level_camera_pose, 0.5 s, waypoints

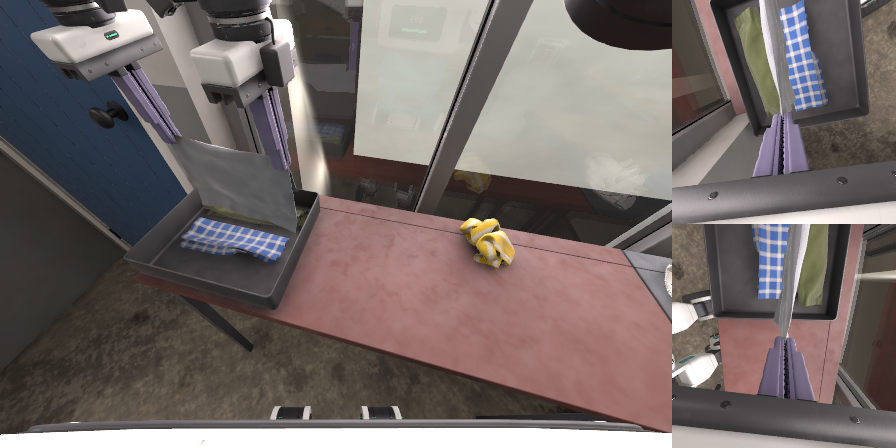R -92 211 326, 3 100 8, 36 -9 93, 2. L -319 210 412, 4 100 9, -35 10 -93, 2. Base. Head 0 49. Camera 1280, 0 75 66, 100 0 0
R477553332503600508536491593002 L420553353504600509465510407002 B500500500 E500500

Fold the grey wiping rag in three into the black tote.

R477553332503600508536491593000 L421553353503600508465509407000 B500500562
